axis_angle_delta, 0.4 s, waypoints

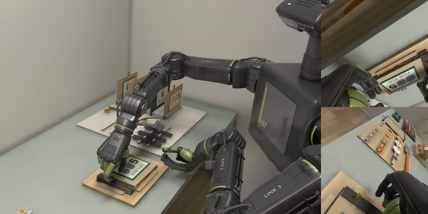R 521 -96 897, 5 -3 -100, 59 81 1, 19, tips 17 23 107, 17 70 108, 6 43 69, -10 42 59, -22 40 54. L 358 -142 939, 83 -56 -1, 7 9 99, 15, tips 16 -32 124, 24 -62 125, 6 -61 126, -10 -40 66, -22 -39 60. Base. Camera 567 738 1528, -18 -89 -42, -98 17 7

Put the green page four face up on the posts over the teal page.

right position: 0.0 0.0 1.5; rotation: -0.78 -0.40 -0.48 0.6; gripper: 1.9; thumb: 0.0 0.0 0.0; index: 0.0 0.1 0.0; middle: 0.0 0.0 0.5; ring: 0.0 -0.1 0.5; little: 0.1 -0.1 0.6
left position: -0.1 0.0 0.0; gripper: 1.5; index: 0.0 0.0 0.0; middle: 0.0 0.0 0.0; little: 0.0 0.0 0.0
base: 0.0 0.0 0.0
